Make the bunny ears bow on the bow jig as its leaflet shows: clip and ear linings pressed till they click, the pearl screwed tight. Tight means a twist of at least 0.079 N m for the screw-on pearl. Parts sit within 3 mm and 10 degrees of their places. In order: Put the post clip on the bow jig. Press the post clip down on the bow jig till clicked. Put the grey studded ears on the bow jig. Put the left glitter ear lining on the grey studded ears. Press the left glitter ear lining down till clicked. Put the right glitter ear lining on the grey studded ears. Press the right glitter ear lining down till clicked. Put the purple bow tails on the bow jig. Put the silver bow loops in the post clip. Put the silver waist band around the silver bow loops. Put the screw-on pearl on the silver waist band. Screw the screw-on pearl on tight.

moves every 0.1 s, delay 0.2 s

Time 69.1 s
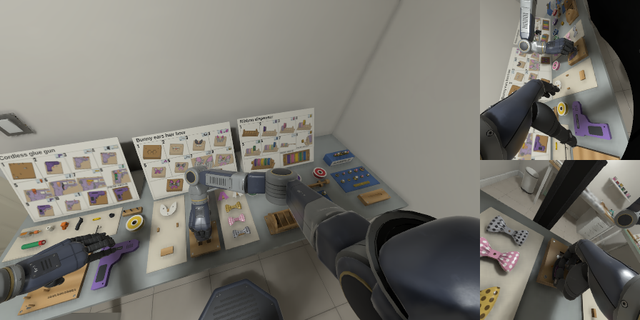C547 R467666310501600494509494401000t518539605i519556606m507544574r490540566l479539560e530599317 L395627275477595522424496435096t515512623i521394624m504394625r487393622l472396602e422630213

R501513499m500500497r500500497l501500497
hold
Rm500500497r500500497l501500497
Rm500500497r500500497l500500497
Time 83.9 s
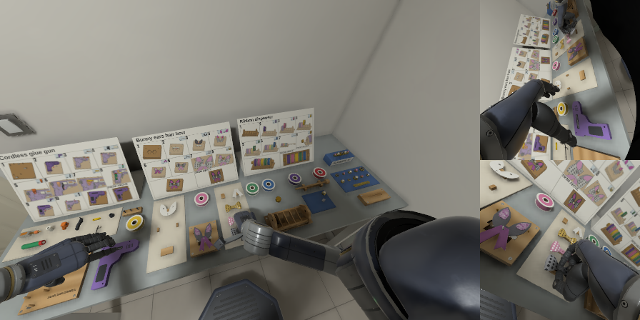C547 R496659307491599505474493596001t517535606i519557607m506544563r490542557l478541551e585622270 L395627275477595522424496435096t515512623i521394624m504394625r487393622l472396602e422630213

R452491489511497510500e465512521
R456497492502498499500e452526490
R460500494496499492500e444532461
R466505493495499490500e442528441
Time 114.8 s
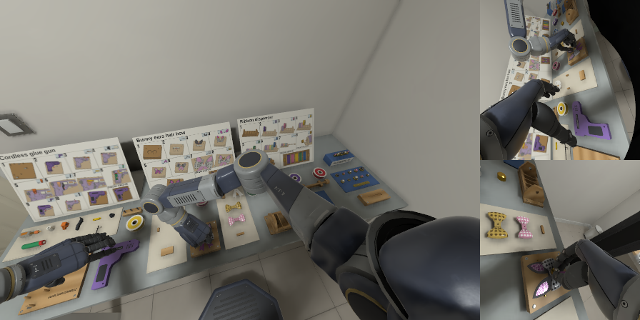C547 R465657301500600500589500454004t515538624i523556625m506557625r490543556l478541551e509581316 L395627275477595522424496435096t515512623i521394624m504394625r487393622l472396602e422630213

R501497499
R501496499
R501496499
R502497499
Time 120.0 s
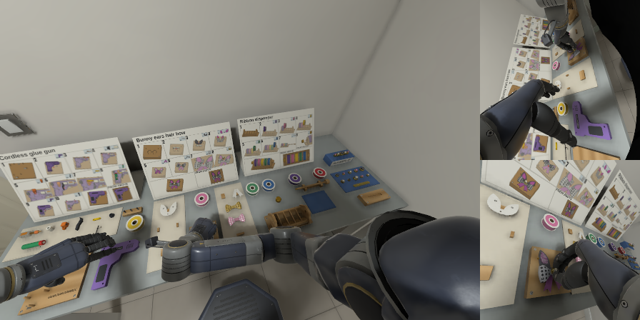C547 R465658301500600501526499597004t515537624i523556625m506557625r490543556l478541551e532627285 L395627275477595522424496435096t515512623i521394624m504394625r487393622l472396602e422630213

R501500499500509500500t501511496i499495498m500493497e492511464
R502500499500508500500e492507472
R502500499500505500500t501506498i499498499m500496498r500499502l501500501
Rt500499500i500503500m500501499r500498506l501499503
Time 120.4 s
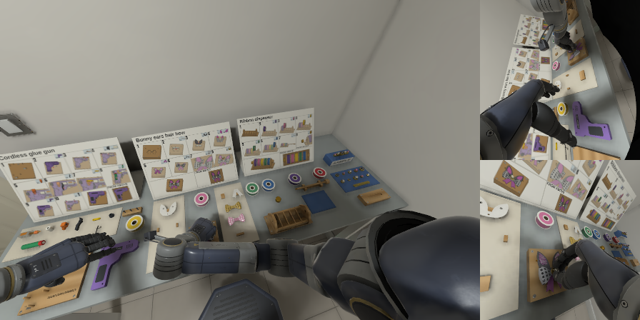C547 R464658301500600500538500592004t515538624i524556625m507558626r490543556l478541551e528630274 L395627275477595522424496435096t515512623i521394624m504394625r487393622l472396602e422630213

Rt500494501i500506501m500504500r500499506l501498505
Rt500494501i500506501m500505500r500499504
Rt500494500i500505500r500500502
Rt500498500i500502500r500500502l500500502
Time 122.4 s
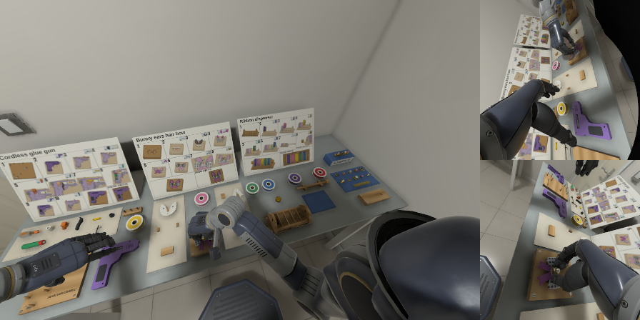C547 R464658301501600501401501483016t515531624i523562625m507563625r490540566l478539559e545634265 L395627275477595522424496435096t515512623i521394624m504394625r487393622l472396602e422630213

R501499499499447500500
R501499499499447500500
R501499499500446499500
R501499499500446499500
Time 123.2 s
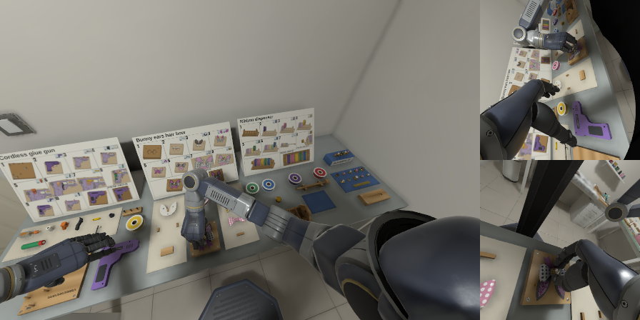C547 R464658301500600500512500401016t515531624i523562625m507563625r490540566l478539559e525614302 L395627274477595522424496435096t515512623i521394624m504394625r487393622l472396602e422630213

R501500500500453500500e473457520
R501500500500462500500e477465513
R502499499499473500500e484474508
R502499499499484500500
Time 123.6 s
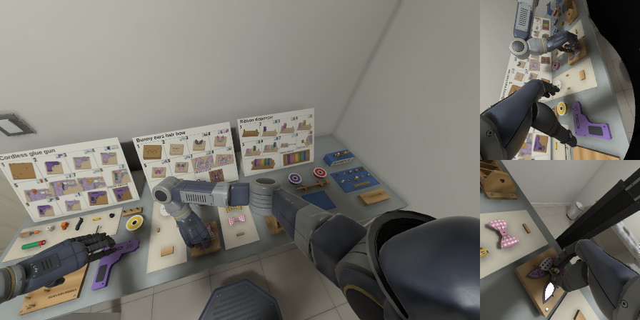C547 R464658301500600501580500440016t515531624i523562625m507563625r490540566l478539559e514596312 L396627274477595522424496435096t515512623i521394624m504394625r487393622l472396602e422630213

R501500500500492500500e494491501
R501500499500496500500
hold
Re499496501
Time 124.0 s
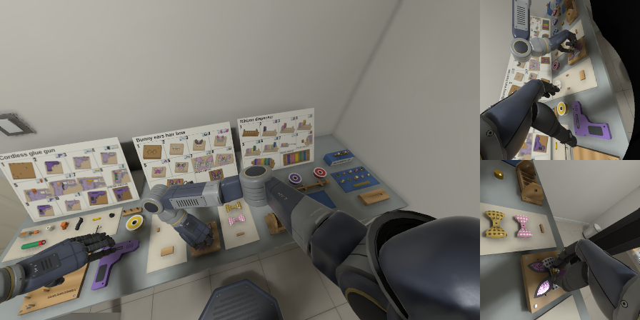C547 R464658301500600500589500454016t515531624i523562625m507563625r490540566l478539559e511591313 L396627275477595522424496435096t515512623i521394624m504394625r487393622l472396602e422630213

hold
hold
hold
hold
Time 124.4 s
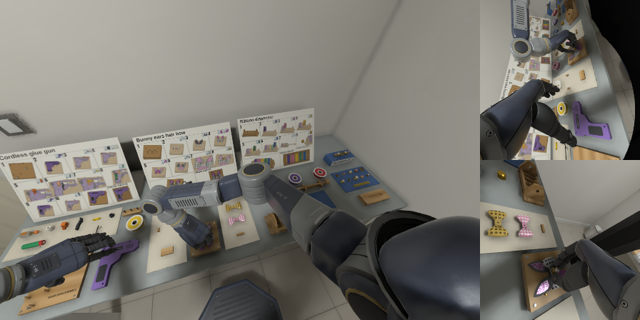C547 R464658301500600500589500454016t515531624i523562625m507563625r490540566l478539559e511590314 L396627275477595522424496435096t515512623i521394624m504394625r487393622l472396602e422630213

Rt500505500i500496500m500496500e499496501
Ri500495500m500495500
Rt500505500i500495500m500495500
Rt500500499i500495500m500495500
Ri500499500m500495500
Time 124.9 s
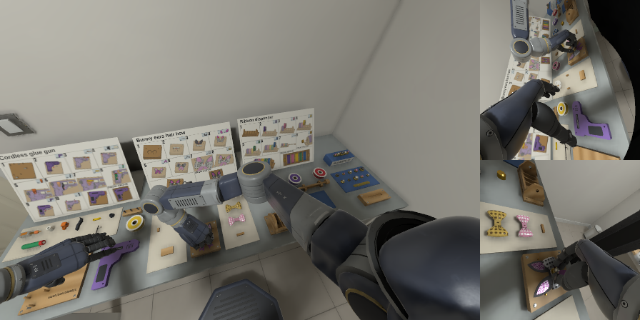C547 R464658301500600500589500454009t515534625i524558626m507558625r490540566l478539559e511589314 L396627275477595522424496435096t515512623i521394624m504394625r487393622l472396602e423630213

Rt500504499i500498499m500499499
Rt501509498i499497498m499498498r500500499l501500499
R501500500t501510498i499496499m499498498r500500497l501500498
R501500500500502500500t501508498m500497499l501500497
R502500500500516500500m500497499r500500497
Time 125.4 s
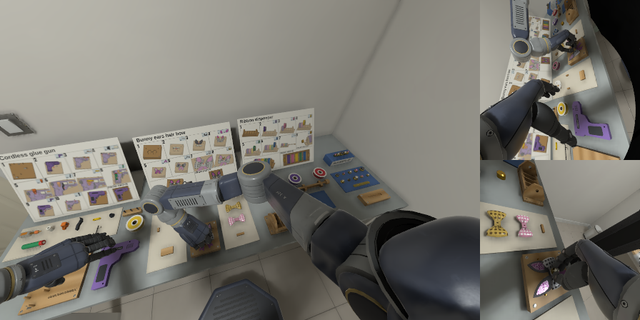C547 R464658301500600500589500454006t515536624i524557625m506557625r490540565l479539558e511589314 L396627275477595522424496435096t515512623i521394624m504394625r487393622l472396602e422630213

R502500499501533500500r500500497l500500498
R502501499501545500500m500496498r500500497l500500498e528513508
R502501500500550501500t502509497i499496498
R502501500500553501500t502510497m500496498r500501498l500501498
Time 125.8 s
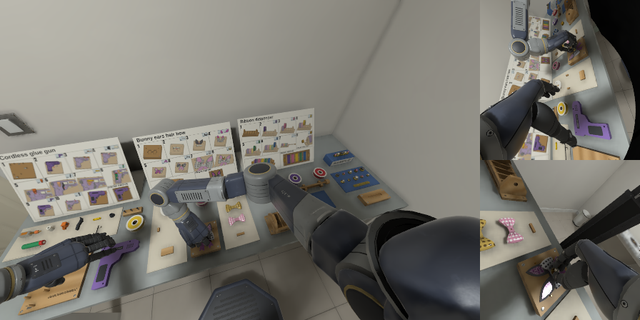C547 R464658301500600501561500421005t514536624i523556625m506556625r490540561l479540555e518593316 L396627275477595522424496435096t515512623i521394624m504394625r487393622l472396602e422630213

R502501500500554500500t502511497m499495498r500501498e549520502
R502501499500554500500t503512496i499496498m499494497l500501498
R502501499500553501500t503512496i499495498r499501498l500501498
R502501499500553501500e552525483
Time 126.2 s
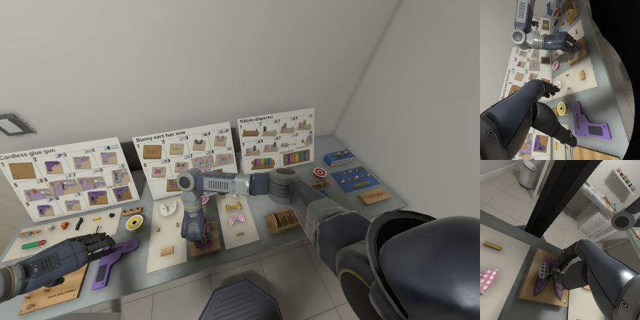C547 R464658301501600500476501403004t514537624i523556625m506557625r490541559l479541553e539602316 L395627274477595522424496435096t515512623i521394624m504394625r487393622l472396602e422630213

R502501499500553500500
R502501499501553500500r500501498l500501499
R502501498501554500500
R502501498500554500500
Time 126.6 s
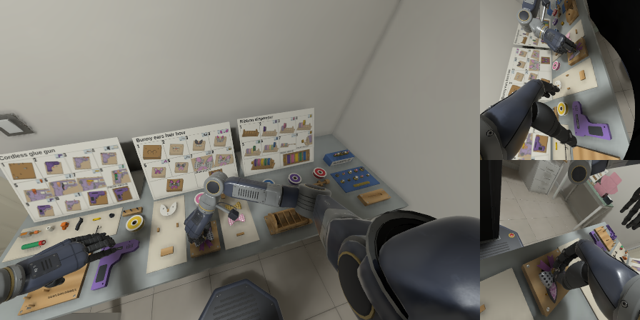C547 R464658301501600500419501441004t514537624i524556625m506557625r490542557l478542552e559612307 L395627274477595522424496435096t515512623i521394624m504394625r487393622l472396602e422630213

R501501498500553500500
R501501498501553500500
R501500498501553500500
R500500499501554500500
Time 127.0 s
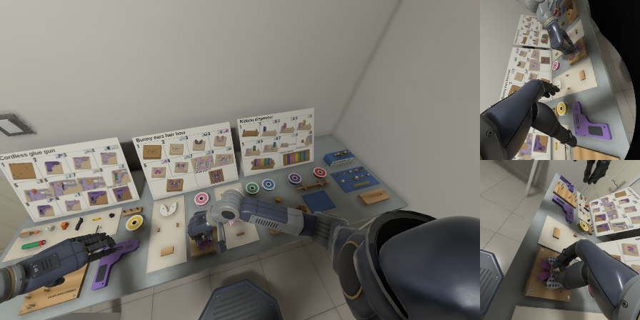C547 R464658301500600500402500518004t514537624i524556625m506557625r490542556l478542551e564625286 L395627275477595522424496435096t515512623i521394624m504394625r487393622l472396602e422630213

R500500499501553500500e469518454
R501500498501546499500e474507486
R501501499501539499500
R501501499500537499500
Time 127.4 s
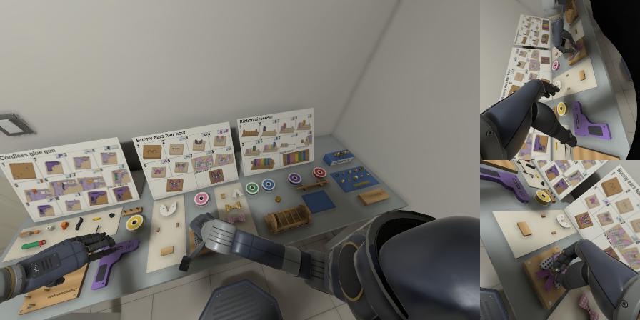C547 R464658302500600500441500581004t514537624i524556625m506557625r490542556l478542551e554633269 L395627275477595522424496435096t515512623i521394624m504394625r487393622l472396602e422630214

R501501499500540500500
R501500499501544500500
R501500499501536499500
R500500499501522499500
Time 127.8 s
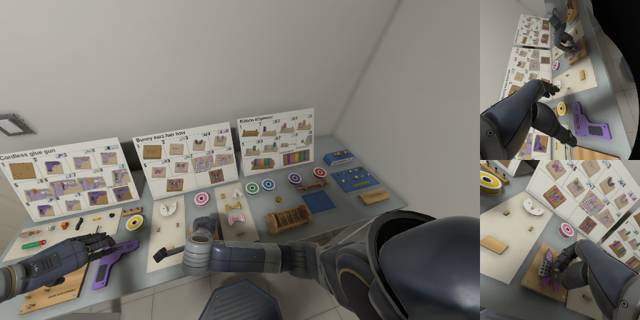C547 R464658301500600500505500600004t514537624i524556625m506556625r490542556l478542551e540631279 L395627275477595522424496435096t515512623i521394624m504394625r487393622l472396602e422630213

R501500499500514500500
R501500500500511500500
R500499500500511500500t503512496m500495498r500501500
R500499500500511500500e489501490
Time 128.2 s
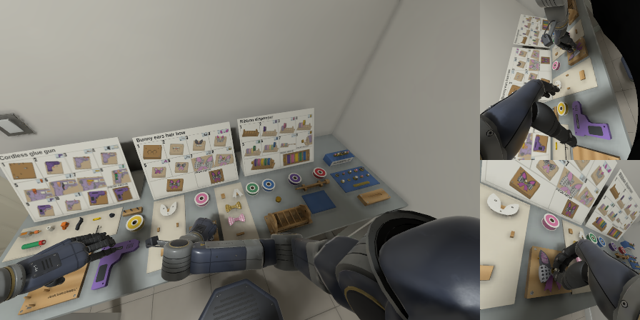C547 R464658301500600500524500597004t514537624i524556625m506556624r490542556l478542551e533629282 L395627275477595522424496435096t515512623i521394624m504394625r487393622l472396602e422630213

R500499500500511500500e489507473
R501500499500508500500t501506498i499498499m500498499e492507474
Rt501500500i500501500m500500499r500499500
Rt500498500i500502500m500502500
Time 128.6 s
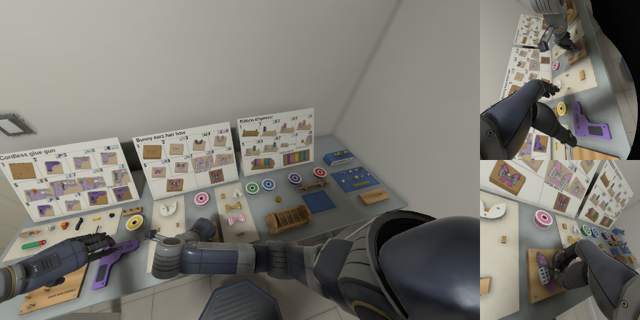C547 R464658301500600500539500592004t514537624i524556625m505557625r490543556l478542551e528630274 L395627275477595522424496435096t515512623i521394624m504394625r487393622l472396602e422630213

Rt500497500i500503500m500503500
Rt501497500i500503500m500504500
hold
Rt501498500
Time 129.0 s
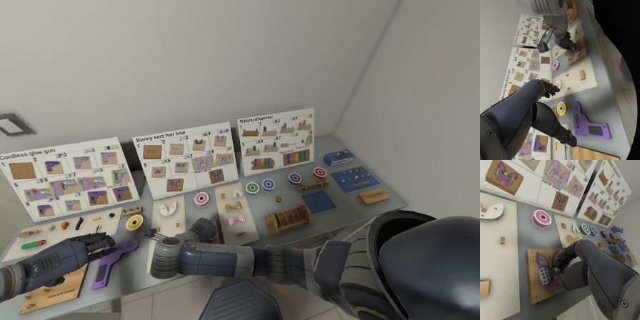C547 R464658301500600500539500592011t514534624i524560625m505560624r490542556l478542551e528630274 L395627275477595522424496435096t515512623i521394624m504394625r487393622l472396602e422630213

Rt500499500i500501500
R501500500500490500500t500499500i500502500r500499504l500500503
R501500500500473500500m501501501l501498505
R502500500500459500500t500499501r500499507l501497506
R502499499500451500500i500501501
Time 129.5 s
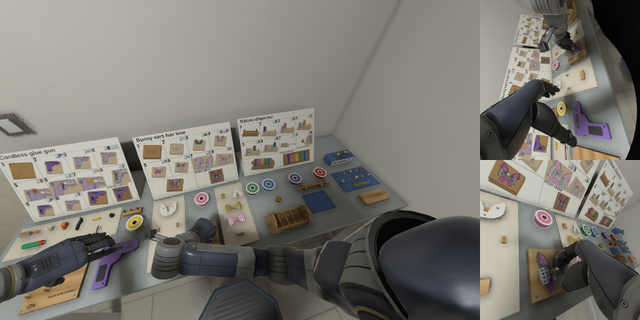C547 R464658301500600500528500596013t515533624i524561625m505561624r490541558l478542553e533632272 L396627275477595522424496435096t515512623i521394624m504394625r487393622l472396602e422630213

R502499499500449501500r500500504l500500502
R501499499500450501500r500500502l500500502
R500499499501452501500r500500502
R500499500501453501500
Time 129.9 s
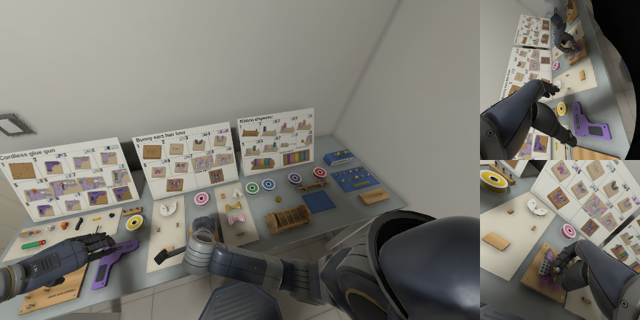C547 R464658301501600499458501591015t514532625i524562626m506562625r490541564l479540558e548635258 L395627275477595522424496435096t515512623i521394624m504394625r487393622l472396602e422630213

R501499501500453501500
R502500501500452501500
R501500500500450501500
R501499499500448500500
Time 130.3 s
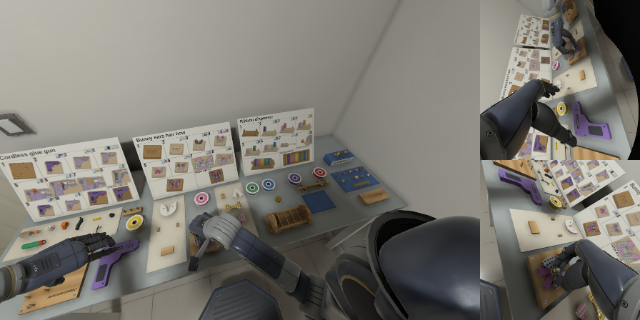C547 R464658301501600500405500532015t514532625i524562626m506562625r490540566l479539559e549635255 L395627275477595522424496435096t515512623i521394624m504394625r487393622l472396602e422630213

R501499500499447500500
R501499500499446500500
R501499500499446500500
R501499499499446500500
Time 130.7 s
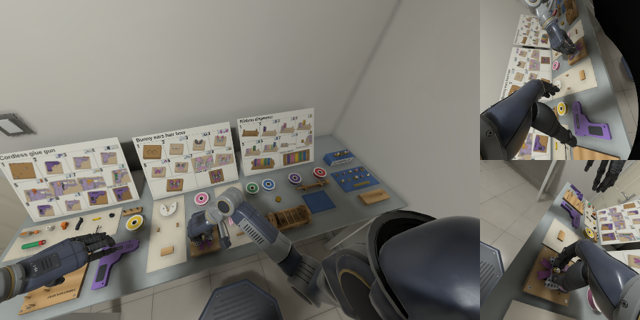C547 R464658301500600501407501464015t514532625i524562626m506562625r490540566l479539559e543633273 L395627275477595522424496435096t515512623i521394624m504394625r487393622l472396602e422630213

R501499499500446500500
R501499499500447499500
R501499499500447499500
R500499499499447500500e471464537
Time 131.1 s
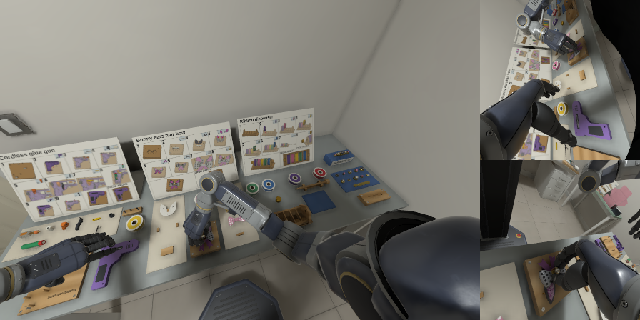C547 R464658301500600501472501404015t514532625i524562626m506562625r490540566l479539559e533623293 L395627275477595522424496435096t515512623i521394624m504394625r487393622l472396602e422630213

R500499499499447500500e473456539
R502499500500447500500e472453533
R502500500500449500500e470454524
R501500500500457500500e474460515
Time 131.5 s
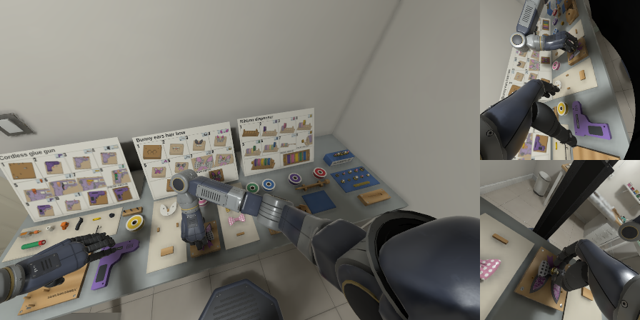C547 R464658301500600500541500409016t515531625i524562626m506562625r490540566l479539559e521605308 L395627274477595522424496435096t515512623i521394624m504394625r487393622l472396602e422630213

R501499500500467500500e480468509
R502499499499479500500e487480504
R502500499499488500500
R501500499500494500500e495493501
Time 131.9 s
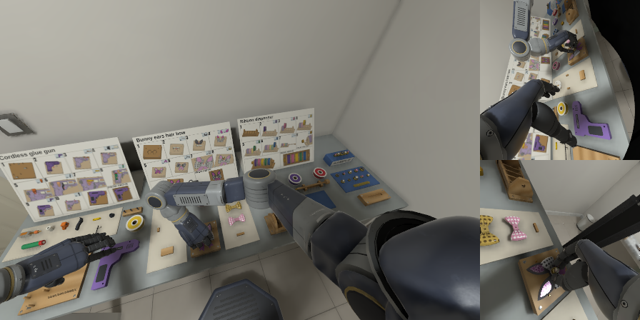C547 R464658301500600501585500447016t515531625i524562626m506562625r490540566l479539559e512592313 L396627274477595522424496435096t515512623i521394624m504394625r487393622l472396602e422630213

R501500500
hold
R501500499500500500500
hold
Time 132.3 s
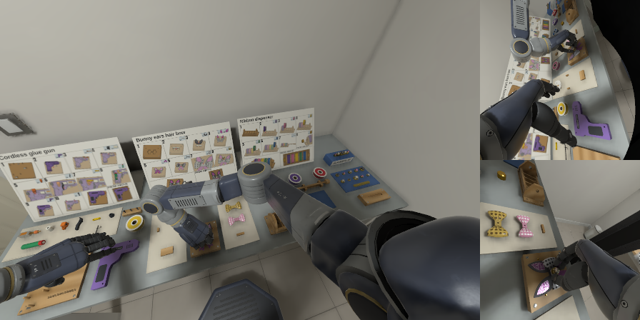C547 R464658301500600500589500454016t515531625i524562626m506562625r490540566l479539559e511590314 L396627275477595522424496435096t515512623i521394624m504394625r487393622l472396602e422630213

R502499499
hold
hold
Re498495501
Rt500506500i500495500m500495500
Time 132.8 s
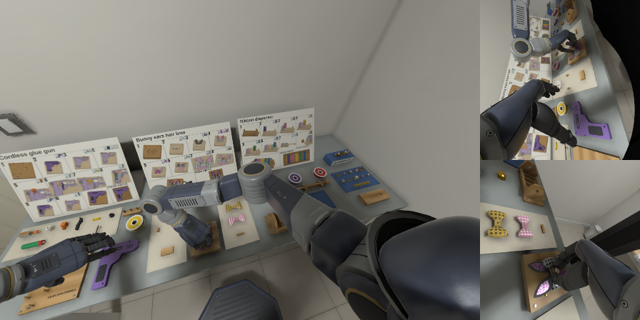C547 R464658301500600500589500454016t515531625i524562626m506562625r490540566l479539559e511590314 L396627275477595522424496435096t515512623i521394624m504394625r487393622l472396602e422630213

Ri500494500
Rt500504500i500494500m500494500
Rt500501499i500493500m500494500
Rt500503499i500498499m500499499
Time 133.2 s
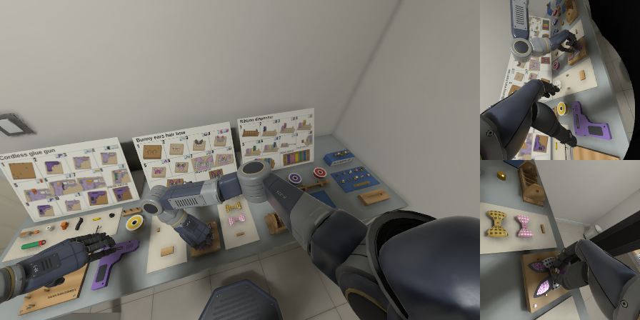C547 R464658301500600500589500454009t515534625i524558626m506558626r490540566l479539559e511589314 L396627274477595522424496435096t515512623i521394624m504394625r487393622l472396602e422630213

Rt501510497i499497498m500498498
R501501500500503500500t501513497i499497498m499498498r500500497l500500498
R501500500500517500500e507502503
R501500499500532501500t501510497m500496498r500500497l501500497
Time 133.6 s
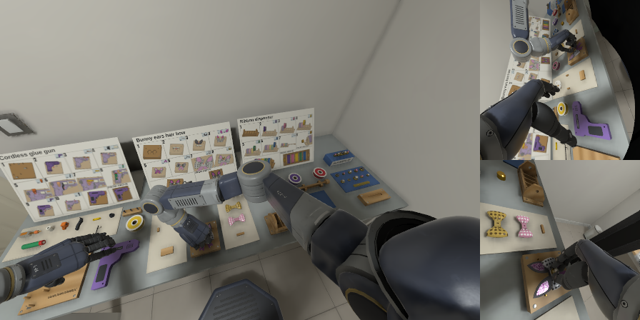C547 R464658301500600500588500453006t515535625i524556625m506557625r490541565l479539559e511589314 L396627275477595522424496435096t515512623i521394624m504394625r487393622l472396602e422630213

R502501499500544501500r500500497
R502501499500551500500m500495498l500501498e537515509
R502501499500553500500
R502501499500553500500
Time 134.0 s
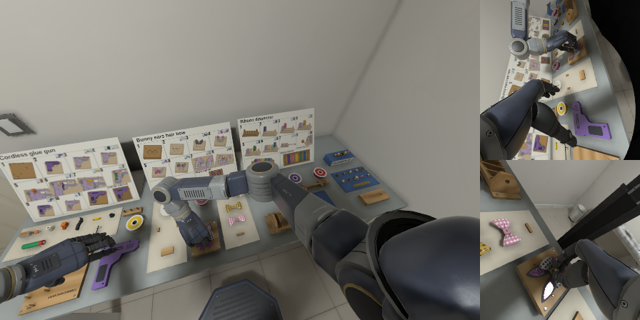C547 R464658301500600500554500416005t514536625i524555625m507557625r490540562l479539556e522593317 L396627275477595522424496435096t515512623i521394624m504394625r487393622l472396602e422630213

R502501500500554500500e553522497
R502501500500554500500
R502501499501553501500
R502501499501553501500t503509498r500501499e549523480
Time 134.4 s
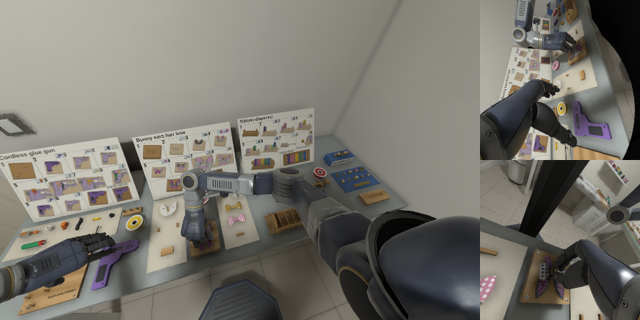C547 R464658301501600500476500403005t514536624i524555625m506557625r490540561l478540555e544603316 L395627274477595522424496435096t515512623i521394624m504394625r487393622l472396602e422630213

R502501499500554500500
R502502499500554500500
R502502499500553500500t503510497i499496498m500494497r499501499l500500498
R502502498501553500500
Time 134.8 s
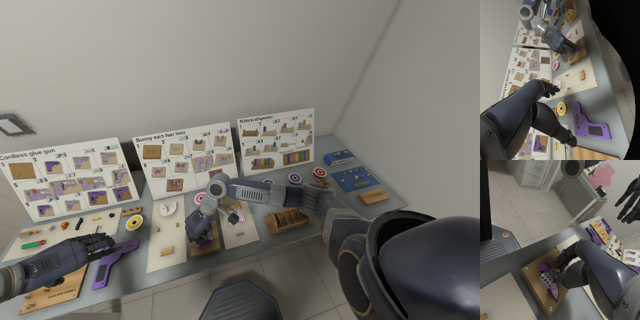C547 R464658301501600500413501450005t514537625i524555625m506557626r490541560l478540555e563613305 L395627275477595522424496435096t515512623i521394624m504394625r487393622l472396602e422630213

R501502498501552500500
R501501498500552500500m499493497r500500499
R500501499500553500500
R500500499501552499500e468523449
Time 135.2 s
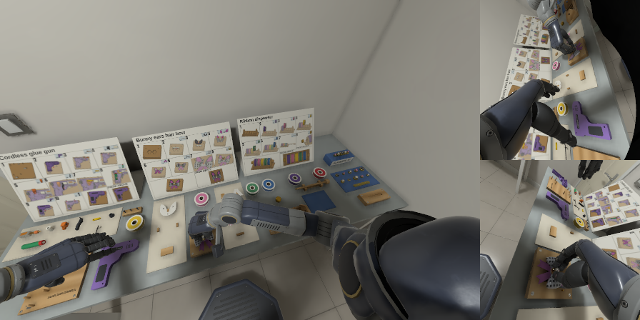C547 R464658301500600500407500536004t515537625i524556625m506558625r490542559l478540553e564627284 L395627275477595522424496435096t515512623i521394624m504394625r487393622l472396602e422630213

R501500499501547499500e470511475
R501501499501541499500t503512496r500500499l501501499
R501501499501539499500t503513496i498495499m500493497r500501498e472497519
R501501499500541500500t502514495i498494498
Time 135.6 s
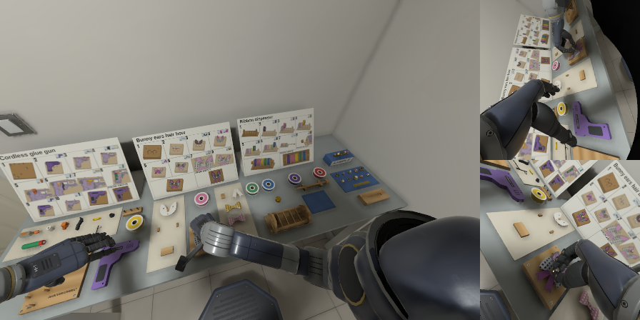C547 R464658302500600500452500588004t515537625i524555625m506556625r490542558l478541553e552633273 L395627275477595522424496435096t515512623i521394624m504394625r487393622l472396602e422630214

R501501500500544500500
R501500499501536500500
R501500499501522499500i499495498r500500499l500501499
R501500499500514499500
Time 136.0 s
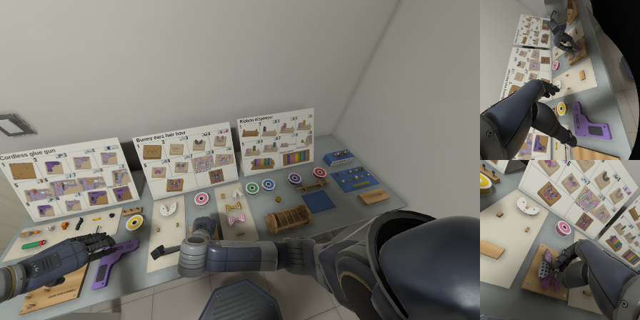C547 R464658301500600500504500600004t515537625i523555625m506556625r490543557l479541552e537630281 L395627275477595522424496435096t515512623i521394624m504394625r487393622l472396602e422630213

R501500499500512500500
R501500499500511500500
R500500500500511500500t502512496i499496499e489502489
R500499500500511501500e489508472
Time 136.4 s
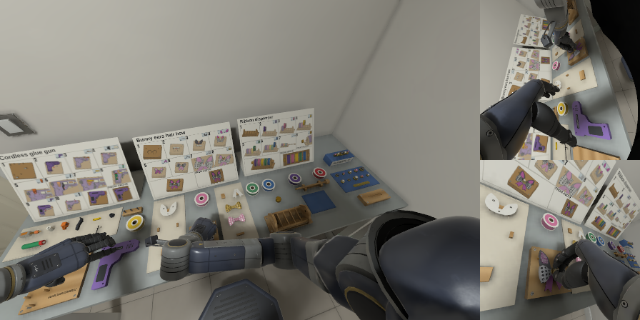C547 R464658301500600500528500596004t515537624i524555625m506556625r490543556l478542551e531628282 L395627275477595522424496435096t515512623i521394624m504394625r487393622l472396602e422630213

R501500499500508500500t501506498i499498499m500497498e492507473
Rt501500500i500501500m500500499
Rt500498500i500502500m500502500
Rt501497500i500503500m500503500
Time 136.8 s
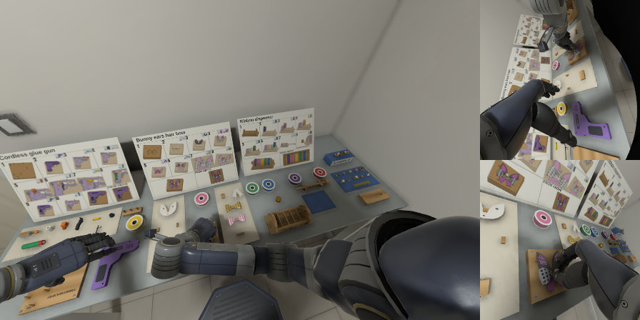C547 R464658301501600500539500592005t514536624i524555625m506557625r490543556l478542551e528630274 L395627275477595522424496435096t515512623i521394624m504394625r487393622l472396602e422630213

Rt501496500i500504500m500504500
Rt501496500i500506500m500504500r500499502l500499502
Ri500505500r500497504
Rr500498506l501498505
